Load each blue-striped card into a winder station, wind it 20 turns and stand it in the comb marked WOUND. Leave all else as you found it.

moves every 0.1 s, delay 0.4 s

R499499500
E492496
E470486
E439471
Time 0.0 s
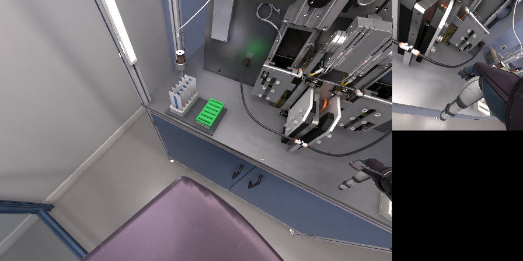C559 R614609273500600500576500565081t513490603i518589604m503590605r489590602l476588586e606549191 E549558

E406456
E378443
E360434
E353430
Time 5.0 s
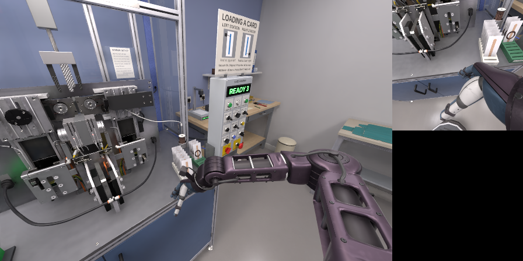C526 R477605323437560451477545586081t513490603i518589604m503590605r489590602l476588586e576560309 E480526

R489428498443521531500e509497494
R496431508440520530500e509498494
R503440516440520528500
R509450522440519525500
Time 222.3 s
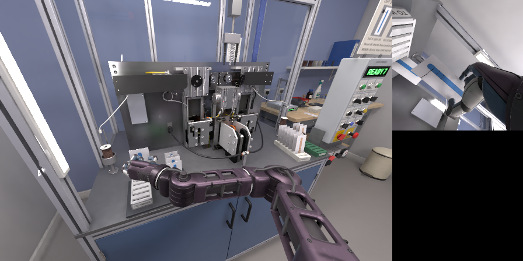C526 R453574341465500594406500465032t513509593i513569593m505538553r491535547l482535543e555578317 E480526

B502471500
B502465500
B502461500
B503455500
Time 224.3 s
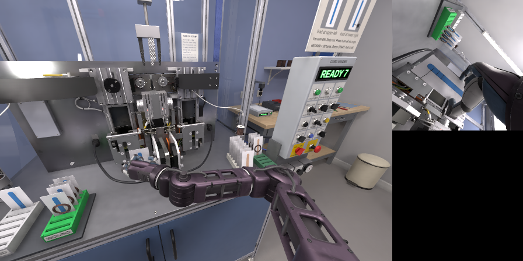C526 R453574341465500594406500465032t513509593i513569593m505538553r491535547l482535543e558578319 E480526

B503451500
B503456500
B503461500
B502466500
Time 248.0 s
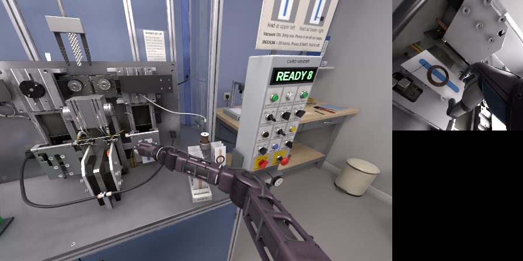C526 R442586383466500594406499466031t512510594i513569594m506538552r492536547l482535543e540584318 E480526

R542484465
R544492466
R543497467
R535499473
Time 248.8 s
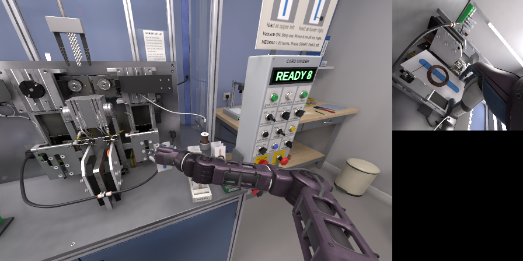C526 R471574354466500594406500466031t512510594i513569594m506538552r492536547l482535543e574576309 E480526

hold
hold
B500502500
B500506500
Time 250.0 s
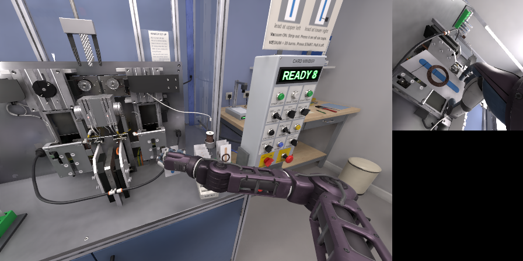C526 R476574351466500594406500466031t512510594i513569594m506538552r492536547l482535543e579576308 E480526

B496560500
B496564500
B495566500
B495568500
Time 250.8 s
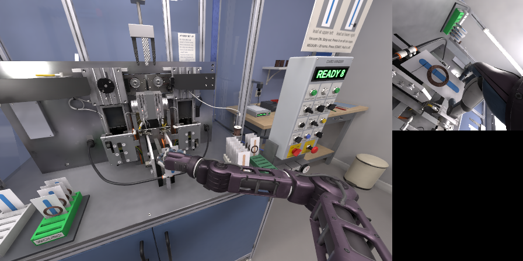C526 R476574351466500594406500466031t512510594i513569594m506538552r492536547l482535543e578576307 E480526

B496568500
B496568500
B496565500
B496561500
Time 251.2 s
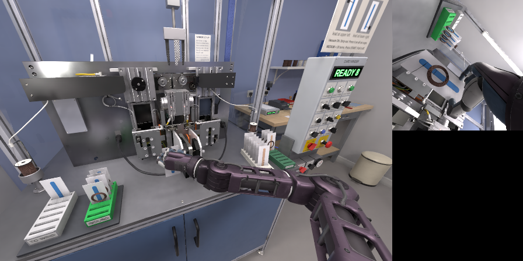C526 R476574351466500594406500466031t512510594i513569594m506538552r492536547l482535543e579576307 E480526

B496557500
B496552500
B496548500
B497541500
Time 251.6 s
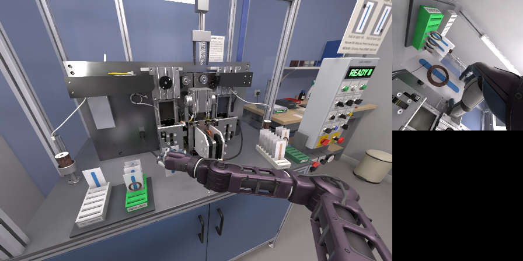C526 R477574351466500594406500466031t512510594i513569594m506538552r492536547l482535543e579576307 E480526

B498536500
B498529500
B498523500
B499516500
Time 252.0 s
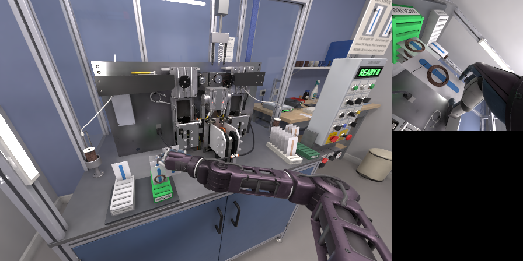C526 R477574351466500594406500466031t512510594i513569594m506538552r492536547l482535543e579576307 E480526

B500508500
hold
hold
hold
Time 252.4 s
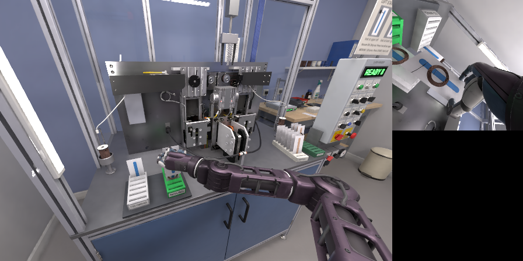C526 R477574351466500594406500466031t512510594i513569594m506538552r492536547l482535543e579576307 E480526

hold
hold
R499508502
R501516506501500501500
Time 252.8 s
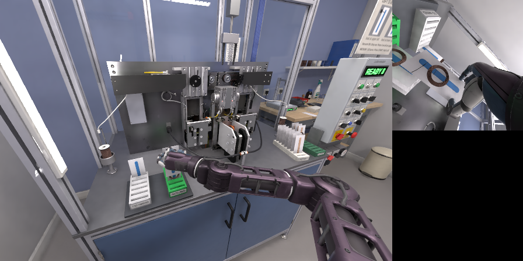C526 R476574351466500594406500466031t512510594i513569594m506538552r492536547l482535543e578576307 E480526

R501522508502501501500
R500523508502501501500
R499521507
R500518506501500501500
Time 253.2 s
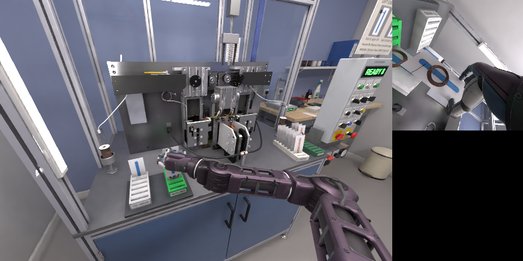C526 R477577352466500594406500466031t512510594i513569594m506538552r492536547l482535543e578579306 E480526

R500511503
hold
hold
hold
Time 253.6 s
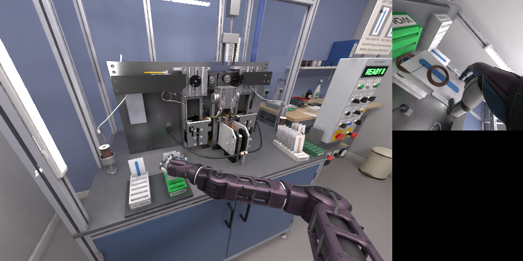C526 R477586355466498594406499466031t512510594i513569594m506538552r492536547l482535543e577586305 E480526

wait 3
R500502499
R500504500501500500500
R500507500
R500509500
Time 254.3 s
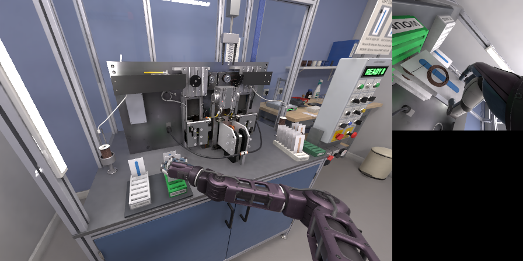C526 R477587356466497594406499466031t512510594i513569594m506538552r492536547l482535543e577587304 E480526

R499511499
R499512499
R499514499
R499516499
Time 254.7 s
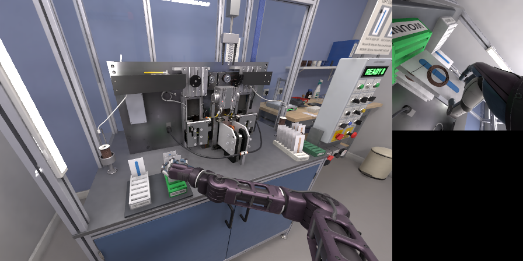C526 R477590356466497594406499466031t512510594i513569594m506538552r492536547l482535543e577590303 E480526

R499515499
R499511499
R499506499
hold
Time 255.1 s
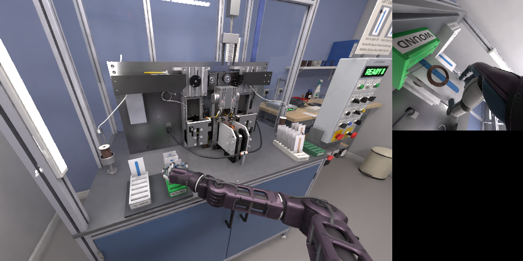C526 R477595356466497594406499466031t512510594i513569594m506538552r492536547l482535543e577594302 E480526

hold
hold
Rt501503499i500497500m500500501l500500501
Rt500499501i500501502m500499504r500499501l500500502
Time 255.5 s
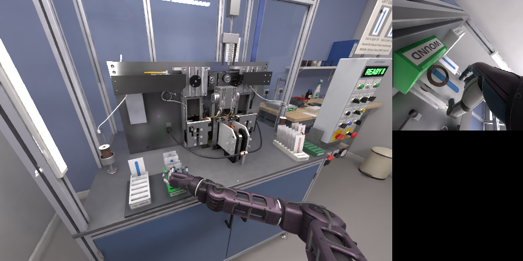C526 R477598356466497594406499466031t512510594i513569594m506538552r492536547l482535543e576597301 E480526

Rt500495502i500505503m500501506r500498505l501498505
Rt500494503i500506503m500499508l501498506
Rt500494502i500506502m500499506
Rt500495501i500502501r500500502l500500503
R501499496t499496501r500500502
R503499491l500500501
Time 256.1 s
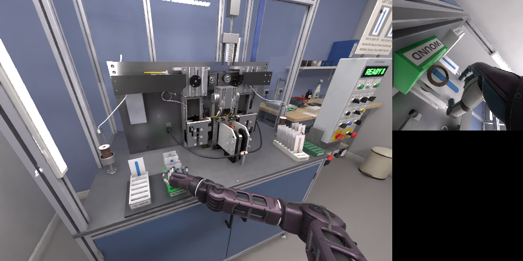C526 R477598356466497594406499466035t513507596i513572597m506538557r492534550l482534546e576597301 E480526

R504499486r500500502
R505500484t500501500
R504500487t500502499
hold
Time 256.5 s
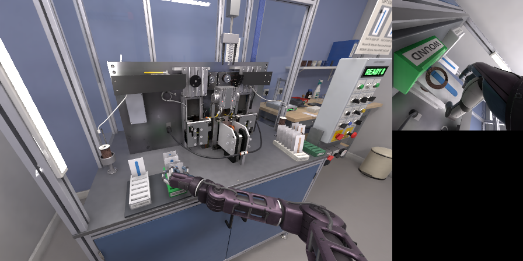C526 R477598356466497594406499466040t513503597i513575598m506536562r492534553l482533550e577597300 E480526

hold
R499500499
hold
hold
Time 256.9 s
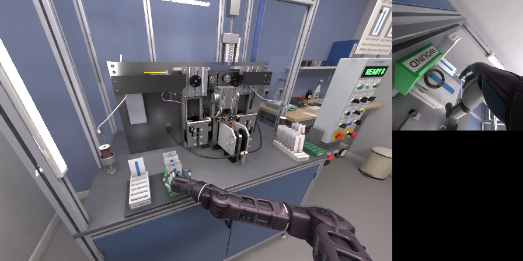C526 R479598350466497594406499466041t513502597i513575598m506536562r492534555l482533550e580597298 E480526

hold
R494498498498499499500t500504500i500497500
R487498496495498497500t501514499i501486498m500500499r500500499l500500499
R474499491495498497500t500504499i500497500m499500500r500500501l501500500
R463500486496499498500t501512499i501488498m500500499r500500499l500500499
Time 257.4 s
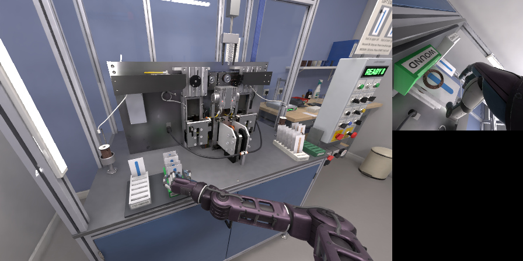C526 R480598350466496594406499466040t512503597i513575598m506536562r492534555l482533550e580597298 E480526

R453500482t500494498i499506498m500500501r500500501l500500501e461505521
R449501481t500502500i500497498m500500499r500500499l500500499e454508520
R449502486t501511498i502489496m500500498r500500498l500500498e453510516
R454503496499499499500t500495499i500505499m500500501r500500501l501500500e456509511
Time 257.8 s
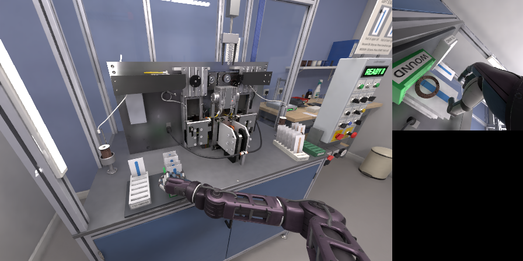C526 R471598347465503593406500465027t513512596i513567597m505536562r492534555l482533550e573595304 E480526

R460504515i499510500l500500501e462502510
R466506532498500499500
R471507540498500499500
R476506539498500499500
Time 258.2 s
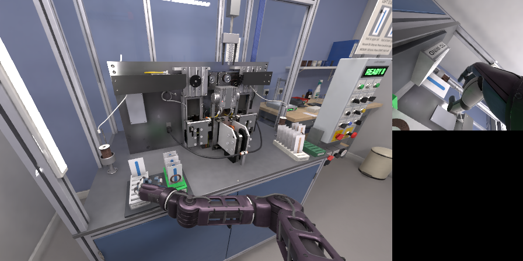C526 R451599342464504593407500464018t513518595i514560594m505536561r492534554l482533549e555599310 E480526

R482505531
R489504523499500500500
R495502512
R498500504
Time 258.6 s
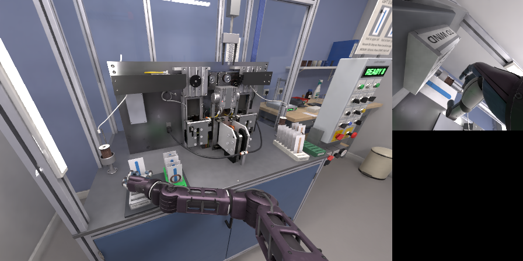C526 R439602356464507593407500464035t513506594i513572595m505536563r492534556l482533550e542597314 E480526

hold
hold
hold
hold
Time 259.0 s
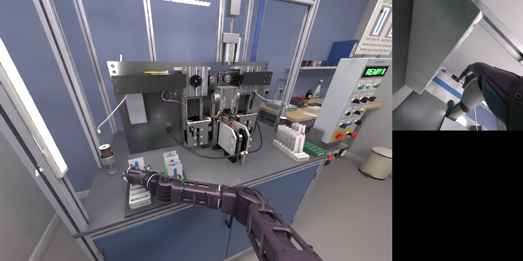C526 R436603363464508593407500464036t513506594i513572595m505536563r492534556l482533550e538596314 E480526

R500499499
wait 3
R498499503
R497499507
R497499508
R497500506
R498500505
R497499504
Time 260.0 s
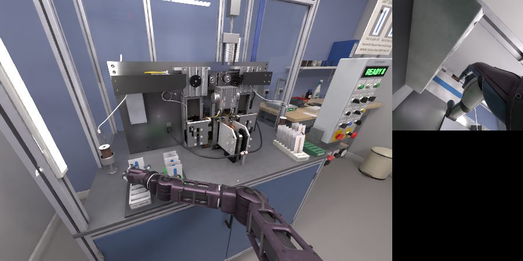C526 R436603364464508593407500464036t513506594i513572595m505536563r492534556l482533550e537596315 E480526

R497499504
R497499504
hold
hold
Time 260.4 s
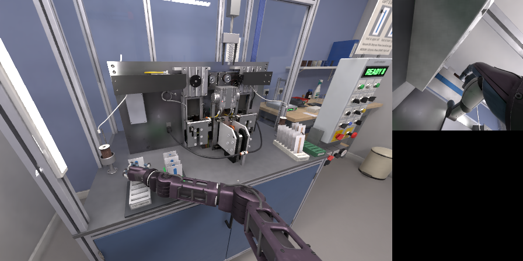C526 R435603367464508593407500464036t513506594i513572595m505536563r492534556l482533550e535595315 E480526

hold
Rt500503500i500496500m500500499r500500499
Rt500506500i501493499m500500498r500500497l500500498
Rt500507500i501493499m500500497l501500498
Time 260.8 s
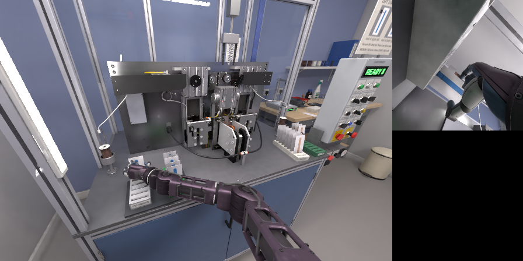C526 R434603369464508593407500464036t513506594i513573595m505536563r492534556l482533550e534595315 E480526

R500499498502500501500t500506500i500495500m500500497
R500499498503500501500m500500497r500500498l501500498
R500499498503500501500i500497500m500500497r500500498
R500498498503500501500t500504500i500496499r500500498l500500498
R501498497503500501500m500500497r500500498l500500498
R500493497503500501500
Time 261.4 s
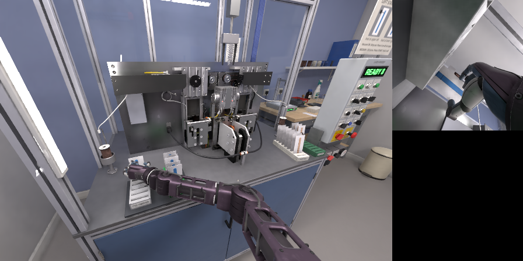C526 R435603368464506593407500464032t513509594i513569595m505536559r492534553l483533548e535596315 E480526

R500484497m500500498r500500498l500500498
R500473497
R500465497m500501498r500501498l500501499
R505464489
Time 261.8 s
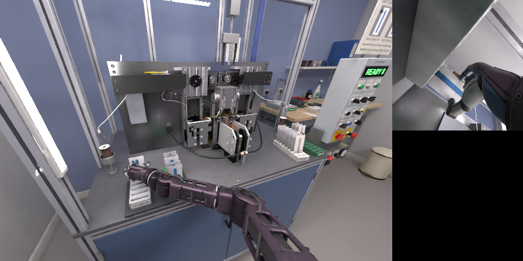C526 R435602367464502593407500464031t513509594i513569594m505537556r492534550l482533546e535598313 E480526

R514469477
R522475464
R528478456501500500500r499501499l500501499
R529480453e531490498
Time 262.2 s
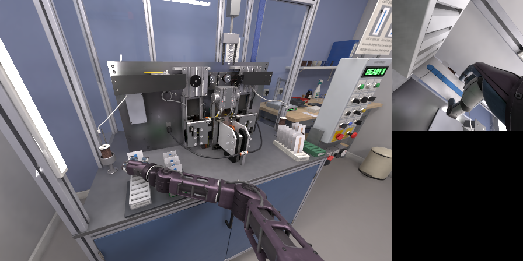C526 R436591367465501594406500465031t513510594i513569594m505537554r492534548l482534544e538589317 E480526

R529480453501501500500e527490497
R525482459e522491497
R520486468e515494497
R513491479e509496498
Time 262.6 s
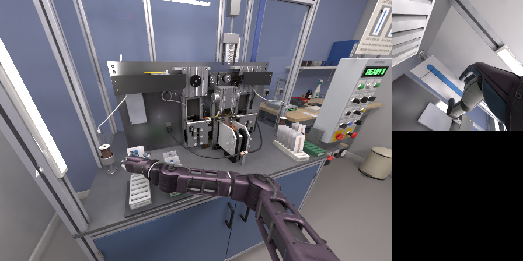C526 R445581353465501593407500465031t513510594i513569594m505537553r492535548l482535543e549584317 E480526

Re504498499
hold
R499500499
hold
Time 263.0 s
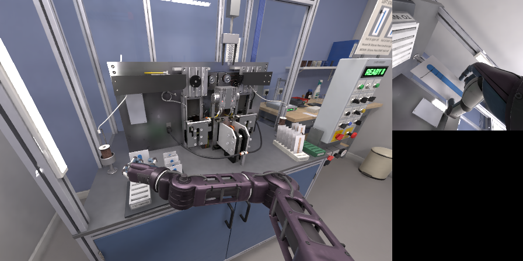C526 R454575338465500594406500465031t513510594i513569594m505537553r491535547l482535543e556582316 E480526

hold
B500497500
B501492500
B501485500
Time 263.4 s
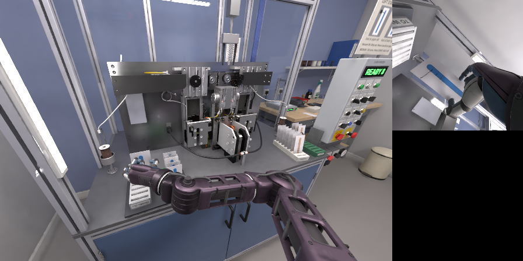C526 R455575337465500594406500465031t513509594i513569594m505537553r491535547l482535543e557582316 E480526

B501479500
B501473500
B502467500
B503462500
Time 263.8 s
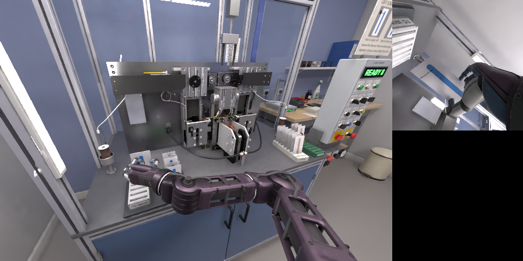C526 R456575337465500594406500465031t513509594i513569594m505537553r491535547l482535543e557582316 E480526

B503459500
B503454500
B503449499
B503445499
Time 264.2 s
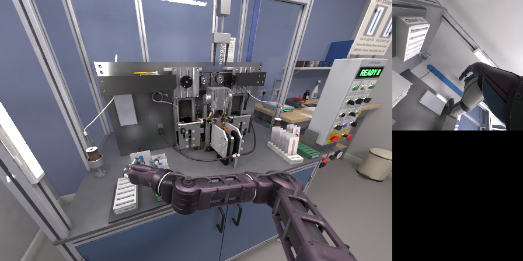C526 R455574337465500594406500465031t513509594i513569594m505537553r491535547l482535543e557582316 E480526

B503443500
B503440500
B504437500
B504436500
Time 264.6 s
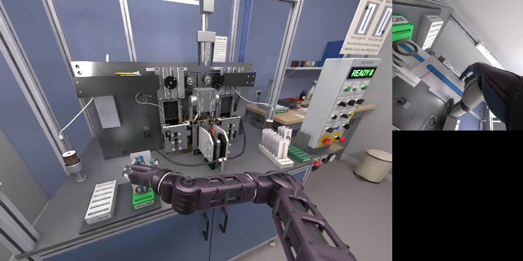C526 R455575337465500594406500465031t513509594i513569594m505537553r491535547l482535543e557582316 E480526

B504435500
B504435499
B504435499
B504435500
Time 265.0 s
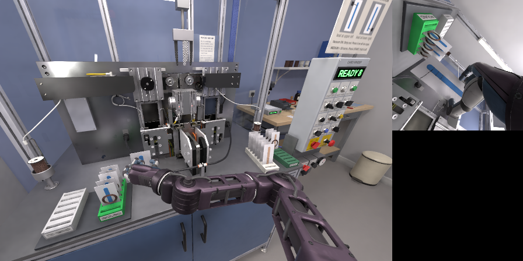C526 R455575337465500594406500465031t513509594i513569594m505537553r491535547l482535543e557582316 E480526

B504435500
B503437500
B503440500
B504443500
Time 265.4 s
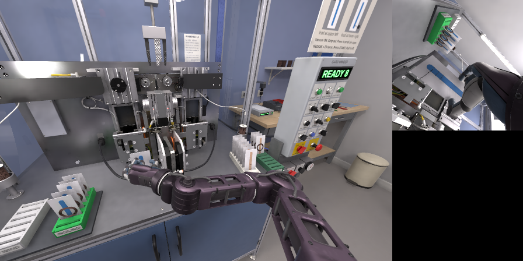C526 R455575337465500594406500465031t513509594i513569594m505537553r491535547l482535543e557582316 E480526

B504447499
B503451499
B502455500
B502459500
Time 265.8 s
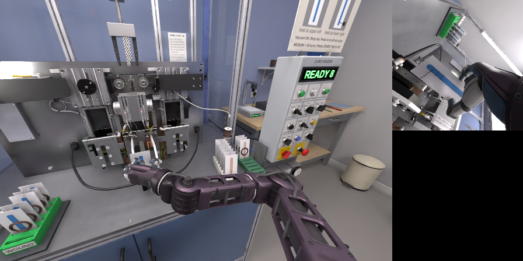C526 R455574337465500594406500465031t513509594i513569594m505537553r491535547l482535543e556582316 E480526

B502464500
B502469500
B502475500
B501481500
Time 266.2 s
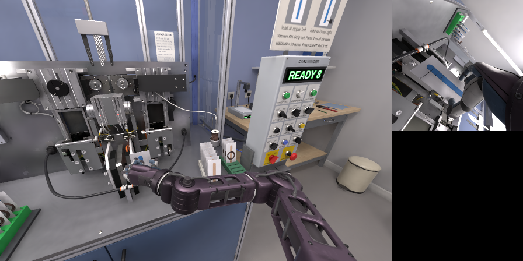C526 R455574337465500594406500465031t513509594i513569594m505537553r491535547l482535543e556582316 E480526

B501487500
B500493500
hold
hold
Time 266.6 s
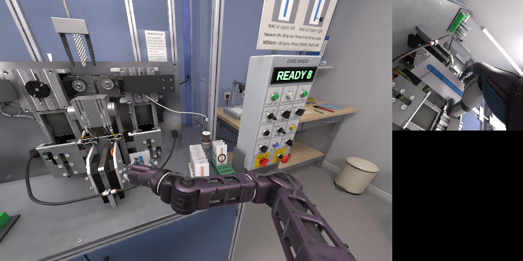C526 R455575337465500594406500465031t513509594i513569594m505537553r491535547l482535543e556582316 E480526

hold
hold
hold
R497500509
